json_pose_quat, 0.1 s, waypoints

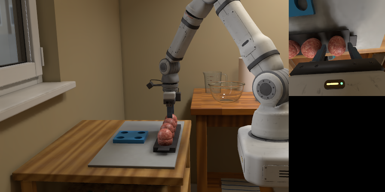R 433 -292 67, 1 0 -100, 1 -100 0, 63. Base. Camera 267 1190 440, 18 -97 -18, -98 -18 -4
{"arm": {"position": [0.433, -0.292, 0.067], "rotation": [0.001, 1.000, 0.006, 0.003], "gripper": 0.063}, "base": [0.000, 0.000, 0.000]}

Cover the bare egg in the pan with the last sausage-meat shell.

{"arm": {"position": [0.433, -0.290, 0.123], "rotation": [0.002, 1.000, 0.013, 0.003], "gripper": 0.090}}
